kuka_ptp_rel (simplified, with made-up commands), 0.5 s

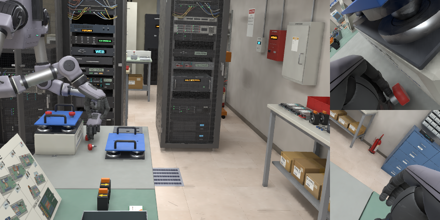R joints -10 38 126 26 -74 23, 429 -381 303, 0 0 -100, 100 0 0, 31, tips 15 24 125, 22 69 125, 5 69 125, -11 40 66, -27 37 59. L joints -1 2 82 38 -89 -105, 327 186 26, 1 0 -100, 19 98 0, 6, tips 15 -34 124, 21 -58 125, 5 -53 124, -11 -40 59, -27 -38 54. Torso joints 739. Base. Camera 612 -1791 668, 6 97 -23, 100 -6 4

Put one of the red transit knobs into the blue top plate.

R: GRIP(30.9)
L: PTP_REL {A1 5.25, A2 3.46, A3 -6.42, A4 3.35, A5 0.23, A6 -1.57}
L: GRIP(0.0)
L: SET_ring({ring_x -0.1, ring_y -0.9, ring_z -0.8})
L: SET_little({little_x -0.2, little_y -1.3, little_z -2.1})
